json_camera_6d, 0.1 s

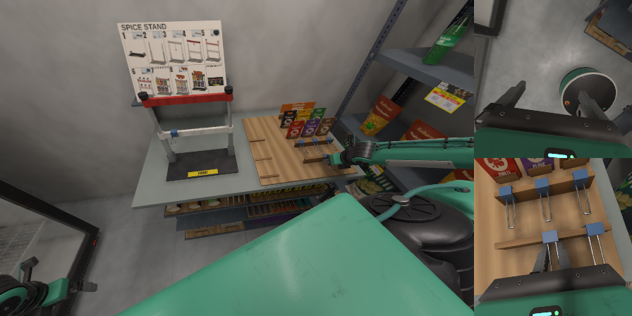R 447 17 776, -8 16 98, 99 -11 10, 19. L -521 441 496, 0 66 75, 90 -32 29, 110. Base. Head -26 49. Camera 1487, 0 -66 -75
{"right": {"position": [0.447, 0.017, 0.776], "rotation": [-0.125, -0.982, 0.145, 0.989, -0.111, 0.100], "gripper": 0.019}, "left": {"position": [-0.521, 0.441, 0.496], "rotation": [-0.433, -0.677, 0.595, 0.901, -0.325, 0.287], "gripper": 0.110}, "base": [0.000, 0.000, 0.000], "head": [-0.447, 0.850]}

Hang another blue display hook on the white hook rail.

{"right": {"position": [0.447, 0.010, 0.765], "rotation": [-0.126, -0.981, 0.145, 0.989, -0.112, 0.101], "gripper": 0.000}, "left": {"position": [-0.521, 0.441, 0.496], "rotation": [-0.433, -0.677, 0.595, 0.901, -0.325, 0.287], "gripper": 0.110}, "base": [0.000, 0.000, 0.000], "head": [-0.445, 0.852]}
